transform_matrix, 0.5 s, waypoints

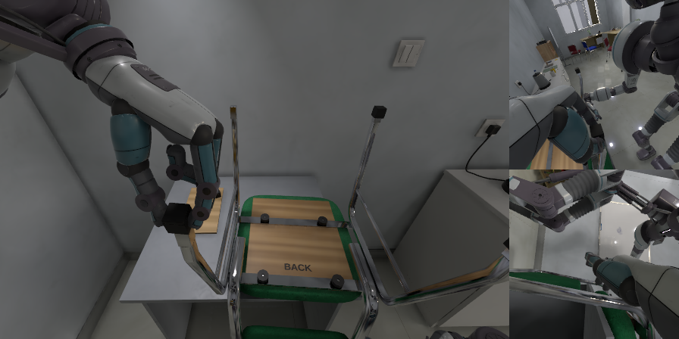R 440 -319 696, 62 69 -37, -61 72 33, 0, tips 83 118 98, 33 101 130, 7 105 137. L 403 88 1213, -26 1 -96, 6 100 0, 8, tips 25 -38 153, 26 -77 155, 9 -56 78. Base. Head 0 35. Camera 226 0 1399, 81 0 -58, 0 -100 0
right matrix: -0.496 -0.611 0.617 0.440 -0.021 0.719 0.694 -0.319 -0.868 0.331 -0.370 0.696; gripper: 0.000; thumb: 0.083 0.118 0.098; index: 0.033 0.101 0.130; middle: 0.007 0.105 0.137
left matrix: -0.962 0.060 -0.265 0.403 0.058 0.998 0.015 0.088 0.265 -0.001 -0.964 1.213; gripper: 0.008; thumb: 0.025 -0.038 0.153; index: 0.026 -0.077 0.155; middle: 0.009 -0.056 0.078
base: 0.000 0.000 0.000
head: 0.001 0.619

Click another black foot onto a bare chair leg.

right matrix: -0.500 -0.612 0.613 0.441 -0.019 0.716 0.698 -0.319 -0.866 0.337 -0.370 0.696; thumb: 0.084 0.118 0.099
left matrix: -0.964 0.014 -0.266 0.403 0.014 1.000 0.002 0.088 0.266 -0.002 -0.964 1.209; gripper: 0.000; thumb: 0.028 -0.064 0.144; index: 0.029 -0.050 0.144
head: -0.007 0.627
